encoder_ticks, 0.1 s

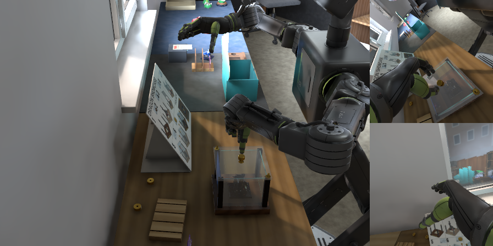R joints 95 59 -68 139 -140 67 -56, 455 -92 1277, 50 72 -47, 86 -36 35, 96, tips 15 -12 123, 21 106 124, 4 106 125, -13 107 122, -28 104 102. L joints 110 63 -113 127 122 -53 -47, 316 148 1024, -3 -1 -100, 13 99 -1, 39, tips 15 -19 124, 24 -74 125, 6 -74 126, -10 -40 66, -22 -39 60. Torso joints 459. Camera 480 1144 1754, 1 -84 -54, -100 0 -2
3126,2719,1277,3635,451,2806,1411,96,15,-12,123,21,106,124,4,106,125,-13,107,122,-28,104,102,3295,2770,767,3489,3439,1440,1512,39,15,-19,124,24,-74,125,6,-74,126,-10,-40,66,-22,-39,60,459

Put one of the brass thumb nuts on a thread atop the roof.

3126,2719,1277,3635,451,2806,1411,96,15,-12,123,21,106,124,4,106,125,-13,107,122,-28,104,102,3295,2770,768,3488,3439,1439,1512,39,15,-19,124,23,-76,125,6,-73,125,-10,-40,66,-22,-39,59,459
